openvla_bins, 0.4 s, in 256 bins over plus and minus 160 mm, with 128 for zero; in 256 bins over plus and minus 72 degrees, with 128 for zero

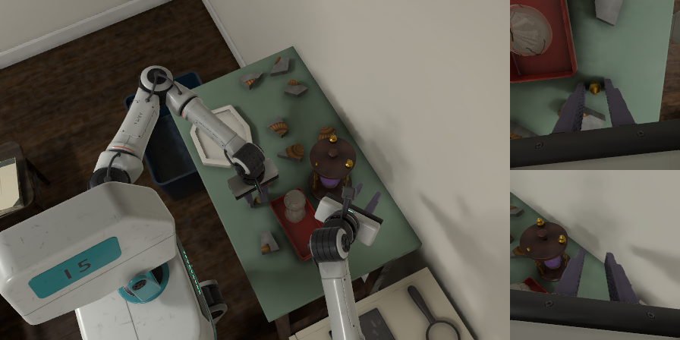R 259 55 1180, 46 -33 83, 85 43 -30, 34. L 6 85 1473, 8 44 90, -87 47 -15, 32. Base. Camera 1370, -8 -44 -89

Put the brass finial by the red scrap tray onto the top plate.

128 128 128 128 128 128 69 128 128 129 128 128 128 1 128 128 128
